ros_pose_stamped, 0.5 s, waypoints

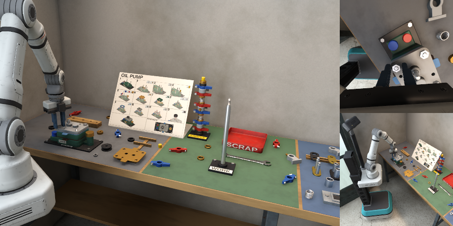R 361 338 898, 0 1 -100, 99 11 0, 26. Base. Camera -112 -967 1459, 62 70 -35, 76 -65 3
pose: {position: {x: 0.3607, y: 0.3379, z: 0.8976}, orientation: {x: -0.666, y: -0.746, z: -0.001, w: 0.004}}
gripper: {position: 0.0260}
base: {forward: 0.0000, left: 0.0000, turn_left: 0.000}

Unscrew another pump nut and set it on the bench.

pose: {position: {x: 0.3608, y: 0.3379, z: 0.8984}, orientation: {x: -0.666, y: -0.746, z: -0.001, w: 0.004}}
gripper: {position: 0.0000}
